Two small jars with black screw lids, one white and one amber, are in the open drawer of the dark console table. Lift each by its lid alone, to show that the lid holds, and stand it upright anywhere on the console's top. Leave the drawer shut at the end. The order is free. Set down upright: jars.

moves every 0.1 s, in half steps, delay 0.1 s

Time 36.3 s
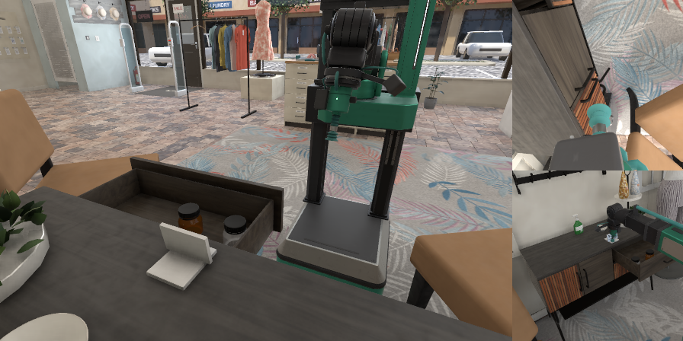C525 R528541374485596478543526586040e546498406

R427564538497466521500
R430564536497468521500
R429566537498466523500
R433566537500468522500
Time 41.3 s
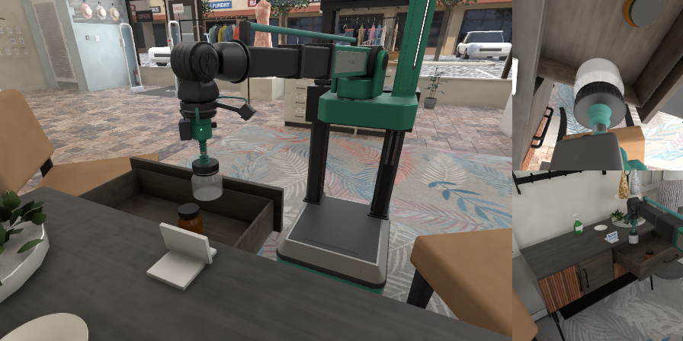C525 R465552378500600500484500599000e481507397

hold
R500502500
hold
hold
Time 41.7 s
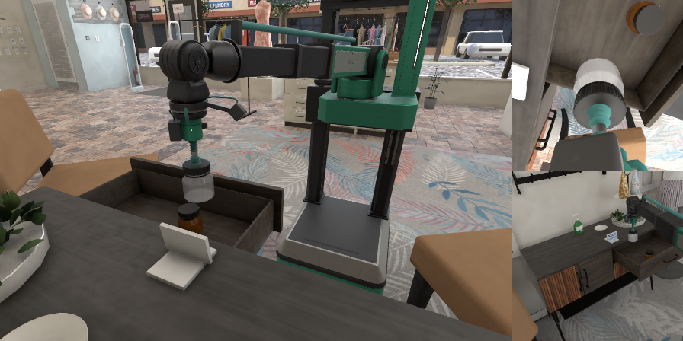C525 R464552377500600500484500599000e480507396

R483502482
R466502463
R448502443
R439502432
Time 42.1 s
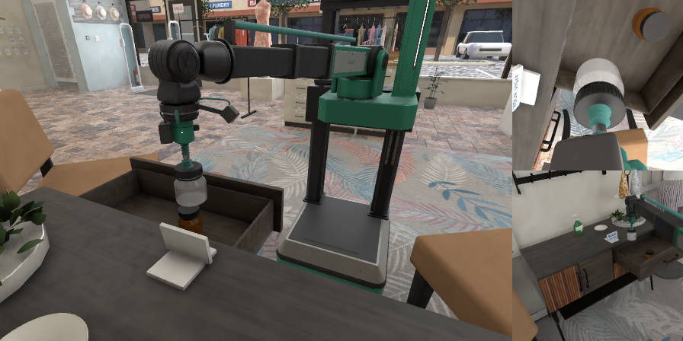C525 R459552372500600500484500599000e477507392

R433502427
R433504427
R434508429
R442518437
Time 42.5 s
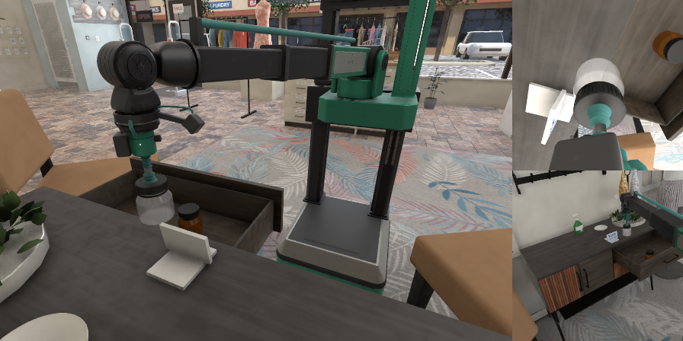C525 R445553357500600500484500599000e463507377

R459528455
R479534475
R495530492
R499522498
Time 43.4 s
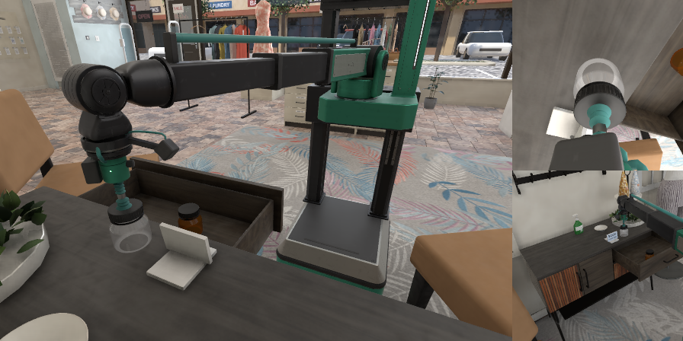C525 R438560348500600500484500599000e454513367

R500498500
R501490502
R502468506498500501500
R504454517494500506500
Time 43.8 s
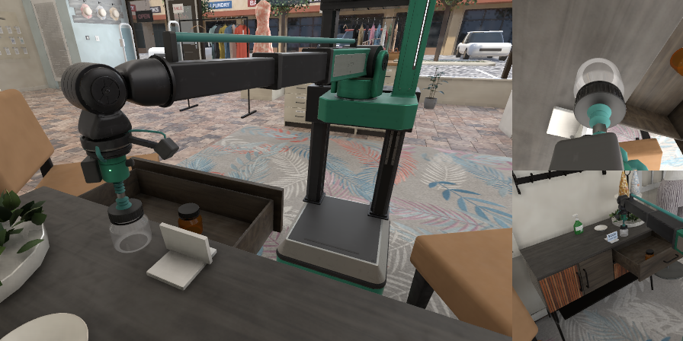C525 R438559349500600500484500599040e455512368

R514464546488500515500
R524486577483500521500
R529506596479500523500
R528520601479500526500
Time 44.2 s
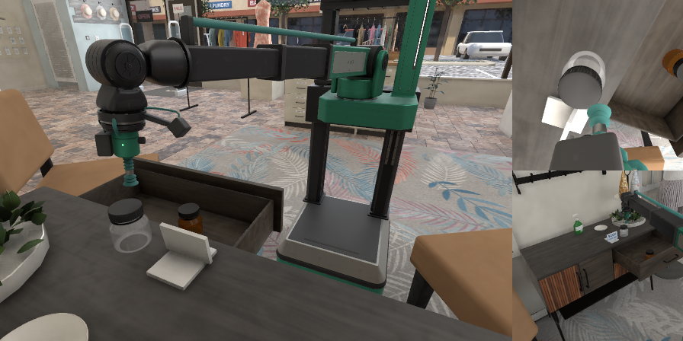C525 R441552357491599492483506598040e462506380

R528530597479500526500
R529538596479500526500
R526546591480500525500
R527554588480500525500
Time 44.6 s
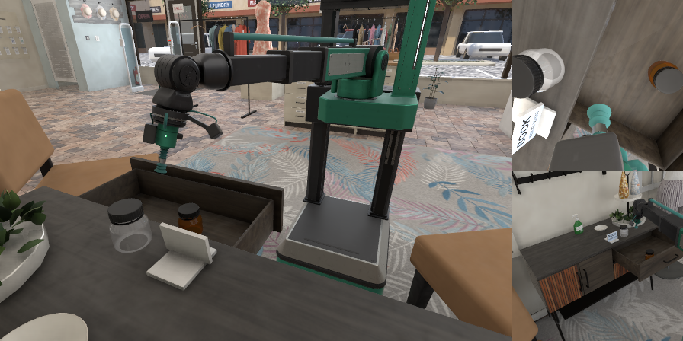C525 R447557378473594477481518596040e477513407

R526560583483500518500
R525566582489500512500
R521566575
R521566572
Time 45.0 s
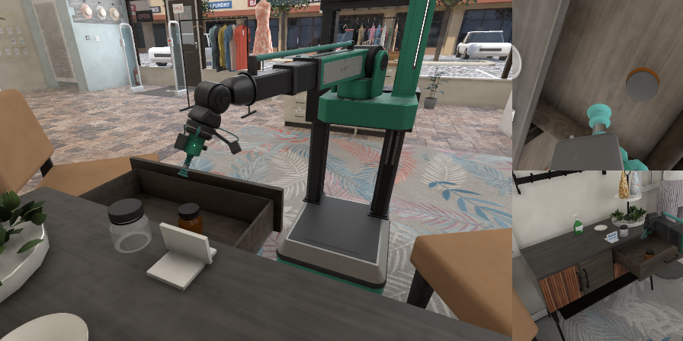C525 R453571398460585466478527594040e491530433

R517554558
R514542543
R505524523
R503510508
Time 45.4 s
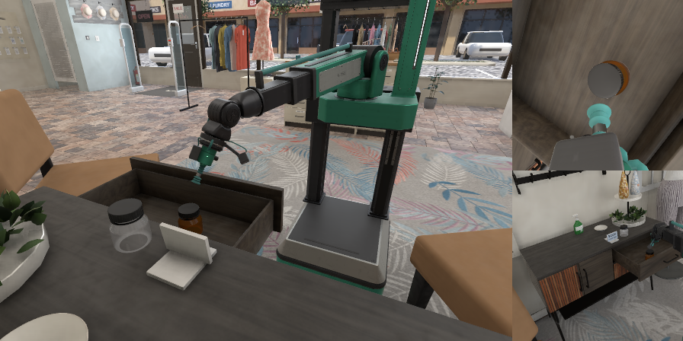C525 R456580409460585466478527594040e493536441

hold
hold
R491508489510500489500
R481516482519500478500
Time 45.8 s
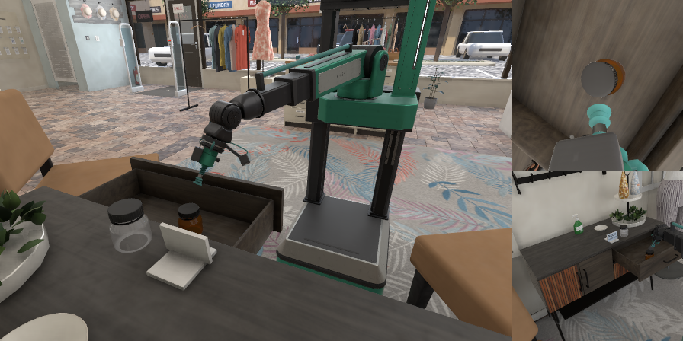C525 R456581410461586467478527594040e492537441

R475524476525500472500
R480528480525500469500
R485532484525500469500
R486536485525500472460
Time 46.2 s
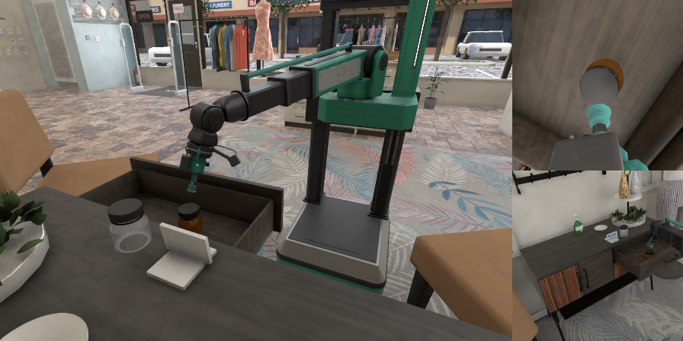C525 R452585406477595480482516597040e482537431

R490540488525500472500
R493540493523500473500
R496536498515500483500
R499530498506500494500
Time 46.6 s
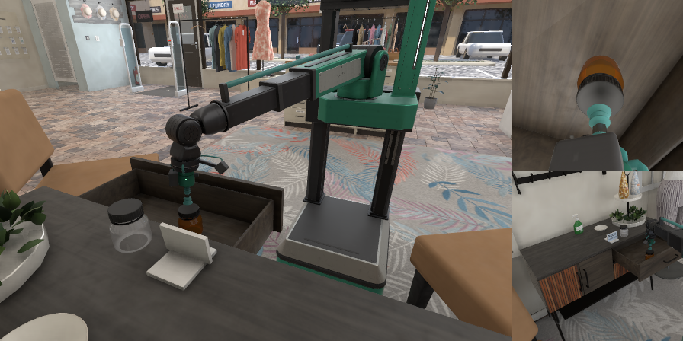C525 R450593403497600497483502599000e470542420

R503518501
R500508500
hold
hold
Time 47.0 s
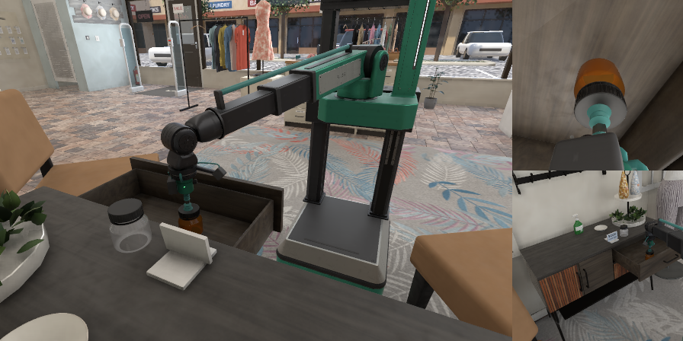C525 R449596403500600500483500599000e468545419

R500486500
R500464500
R500436500500500500500
R500418500
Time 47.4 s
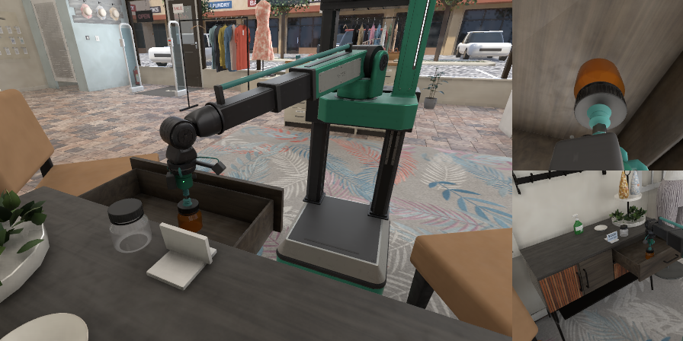C525 R450591403500600500483500599000e468542419

R499402498
R498398497
R492398491
R483404482
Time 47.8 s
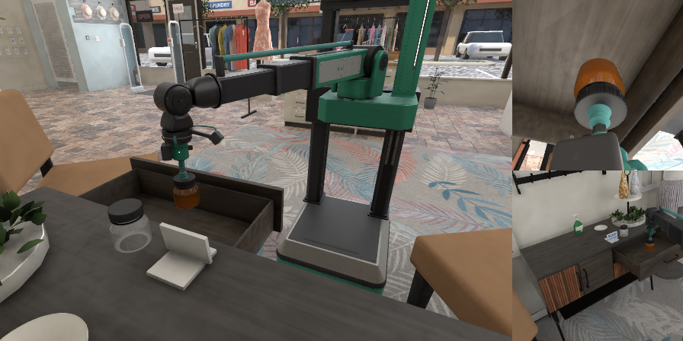C525 R449570403500600500483500599000e468525419

R467418464
R454436449
R449460445
R457482452
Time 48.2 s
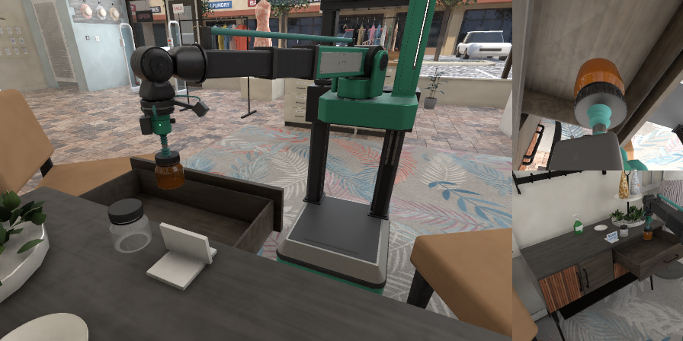C525 R442554394500600500483500599000e462509412

R472494473
hold
R500502500
hold
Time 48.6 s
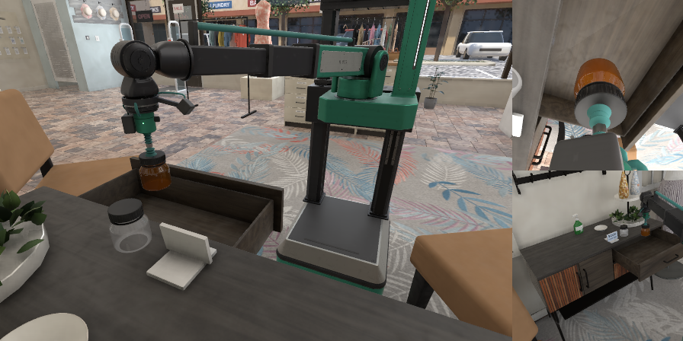C525 R437552390500600500483500599000e456506406

R498502497
R488502482
R475502462
R459504441
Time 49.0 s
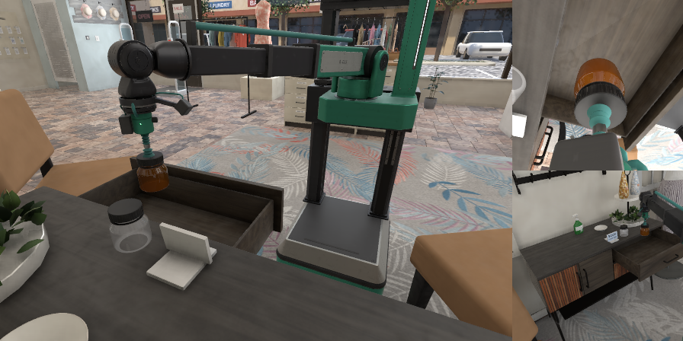C525 R436552387500600500483500599000e455506405

R450502428
R446502418
R444502415
R447510420
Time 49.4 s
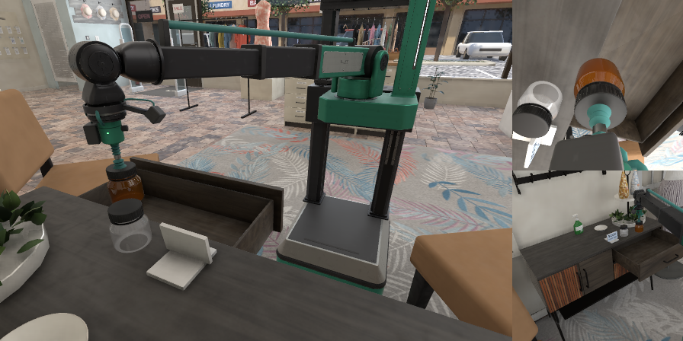C525 R425552372500600500483500599000e445506391

R453518433
R468528454
R484534475
R495532492
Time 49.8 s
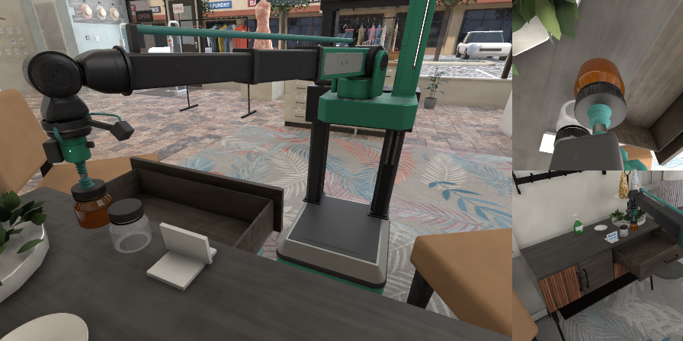C525 R417556359500600500483500599000e435509377

R499522498
R500510500
hold
R500506500
hold
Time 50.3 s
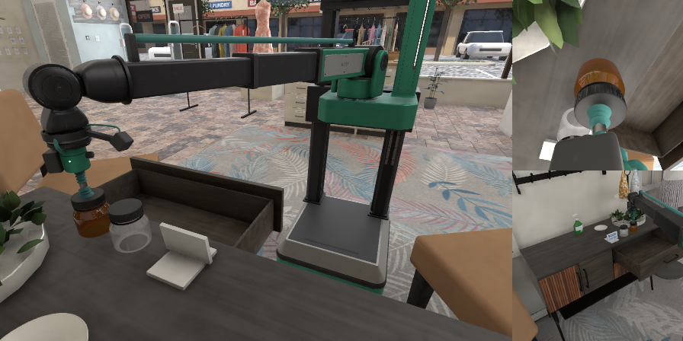C525 R417560359500600500483500599000e435513376

R500506500500500500530
hold
R500502500
R500498500
R501488502
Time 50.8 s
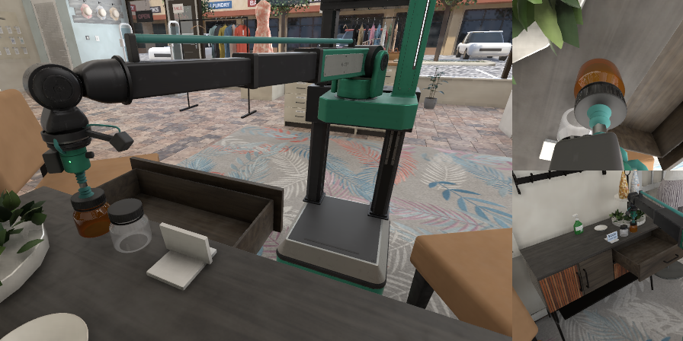C525 R417560359500600500483500599040e435513376

R504470507498500501500
R508458516494500502500
R521468543486500507500
R535488575478500510500
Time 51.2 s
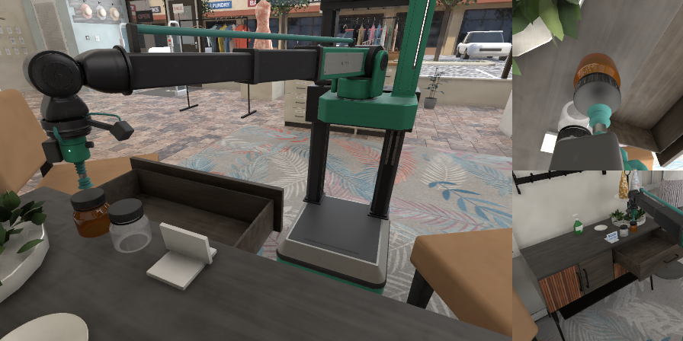C525 R417554360499600498483502599040e436508378

R545508595474500512500
R548520598473500513500
R546524599471500514500
R546524599471500514500
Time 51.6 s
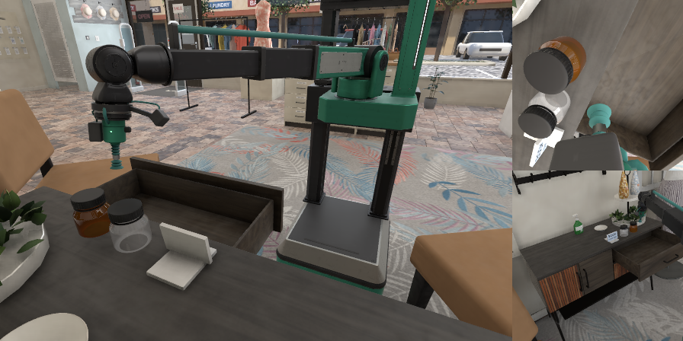C525 R426554378491598481483517597040e449509403

R547524601471500514500
R546524596475500514500
R546524599477500513500
R548524598482500509500
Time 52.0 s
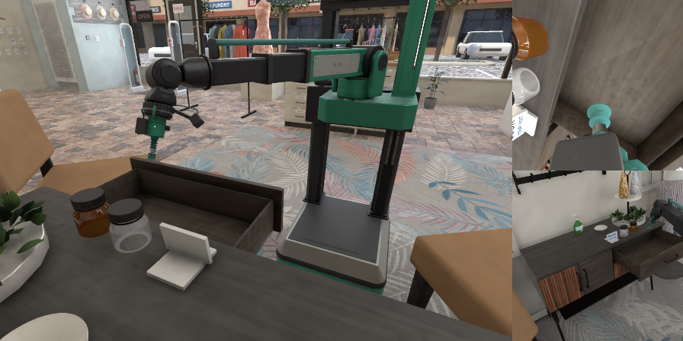C525 R435558399481590462480535592040e464516432

R546524596489500505500
R546524599
R546524599
R546524599
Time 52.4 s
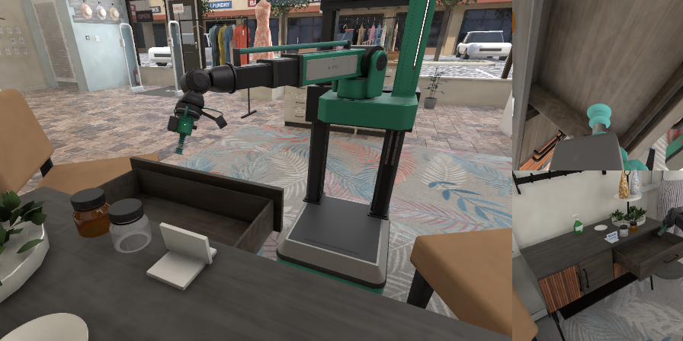C525 R445563419477585453478542588040e477522455

R546530596
R545540595
R538560580
R528578561
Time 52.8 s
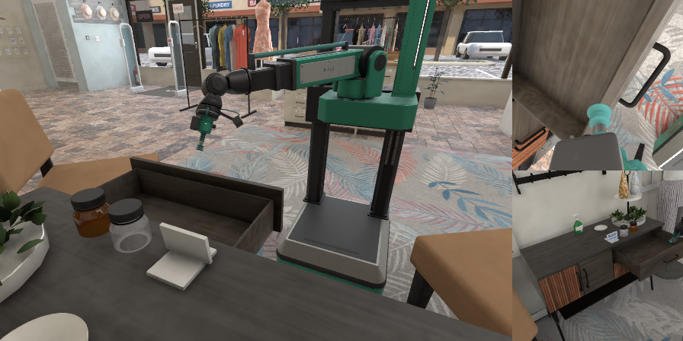C525 R455569440477585453478542588040e488527474

R511592524
R497594495
R487570473
R481540460
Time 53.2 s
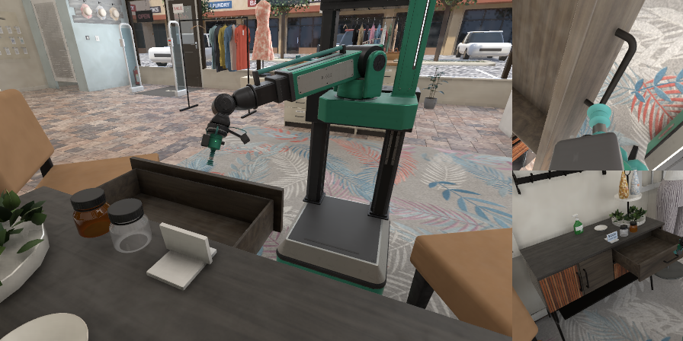C525 R458587446477585453478542588040e491541479

R478516455
R476508453
R473502448
R468502437498500501500
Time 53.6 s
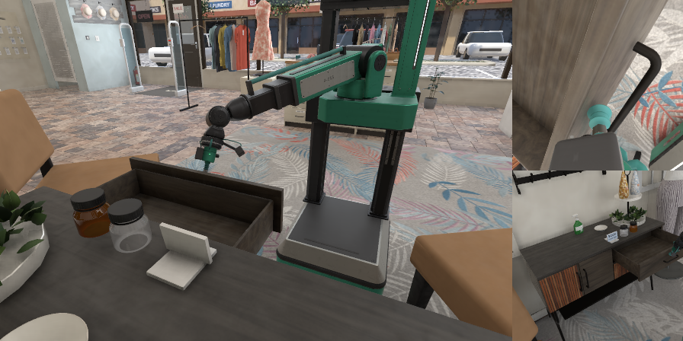C525 R454592438477586454478542588040e486546471

R466502429
R464502423497500502500
R463502422
R461502423496500501500
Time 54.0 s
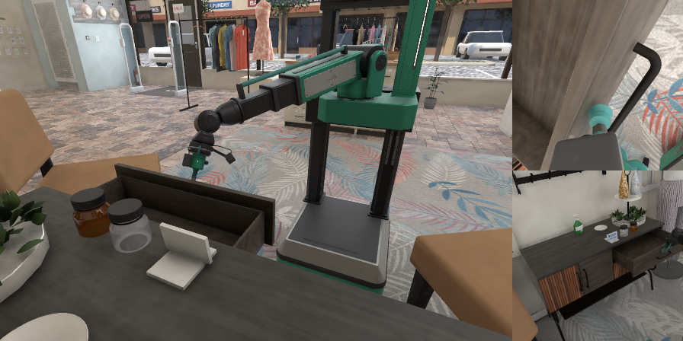C525 R447592424477585453478543588040e479547459

R461502423
R461502423497500502500
R462502420497500502500
R463502422497500502500
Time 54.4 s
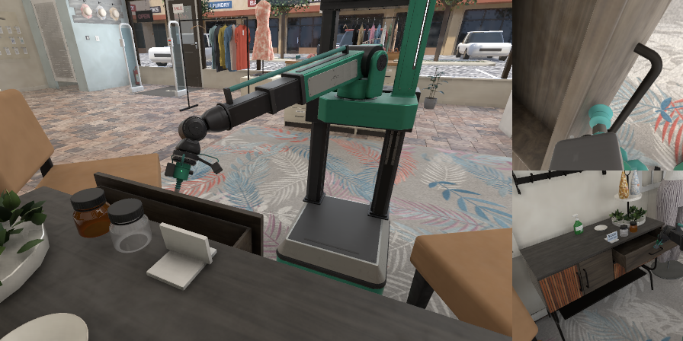C525 R439592407476584451478545587040e471548445

R461502423
R462502424498500501500
R462502424
R464502428498500501500
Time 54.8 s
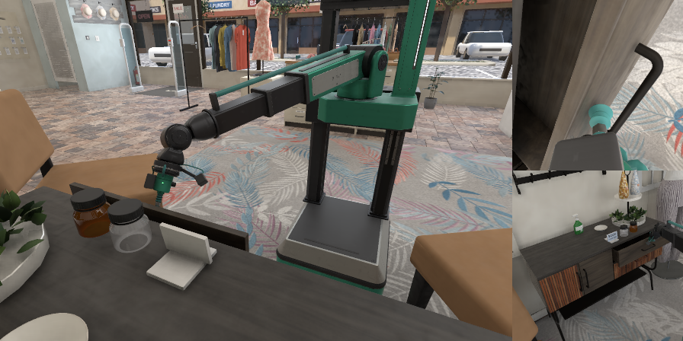C525 R430592389475583449477546586040e460549426

R472502442
R478502455
R484502468
R490502478
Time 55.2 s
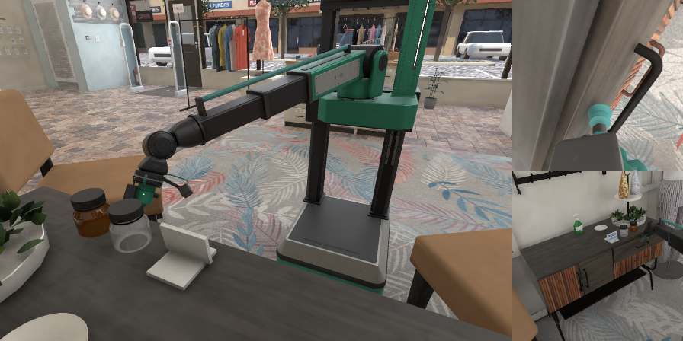C525 R425592378475582449477546586040e456549418

R494502487
hold
hold
hold
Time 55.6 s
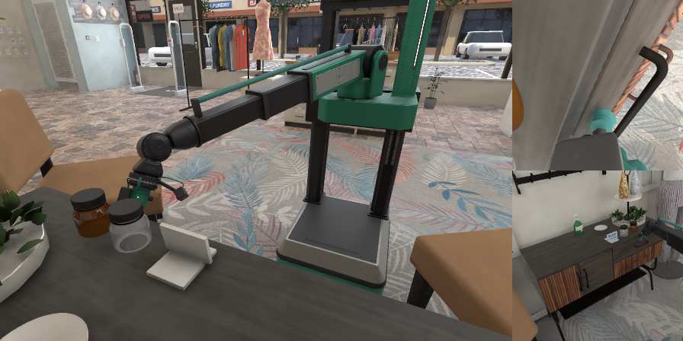C525 R423592375475582449477546586040e454549415

R510494519
R520482542502500499500
R533464565503500498500
R537448574505500497500
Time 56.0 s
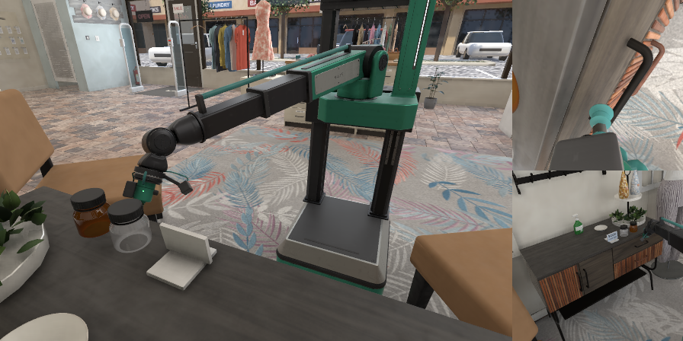C525 R426589381475583449477546586040e456547419

R538438576505500497500
R533438569505500497500
R526448555505500497500
R519462540
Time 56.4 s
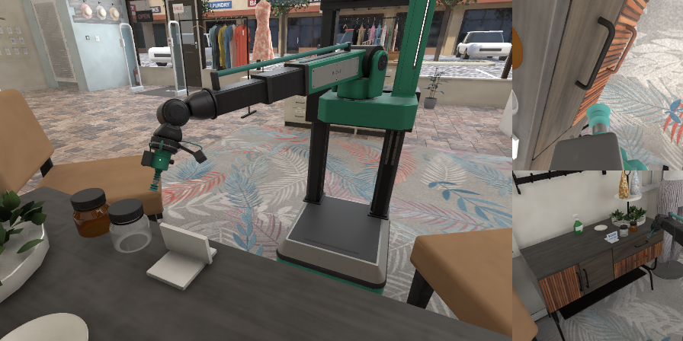C525 R434575397477585453478543588040e465532434

R510480522503500501500
hold
hold
hold
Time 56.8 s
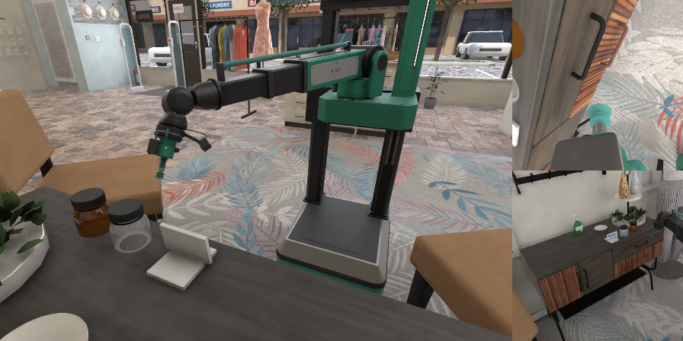C525 R435572400477586454478542588040e467530437

hold
hold
hold
hold
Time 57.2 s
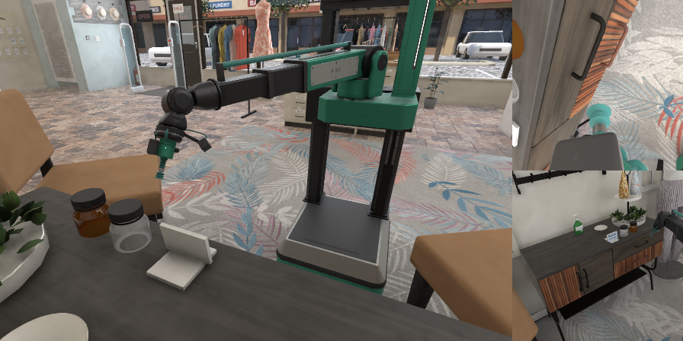C525 R435572400477586454478542588040e466530437

hold
hold
hold
hold
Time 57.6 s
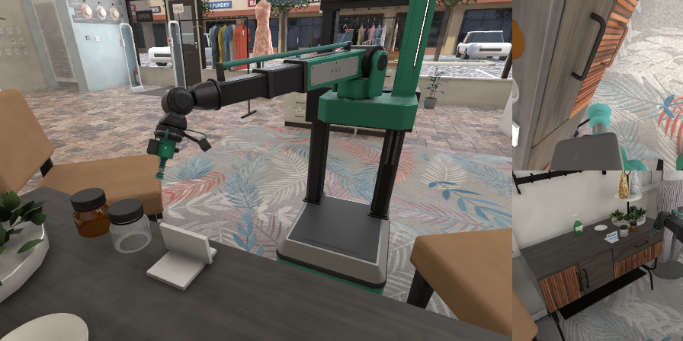C525 R435572400477586454478542588040e466530437

done
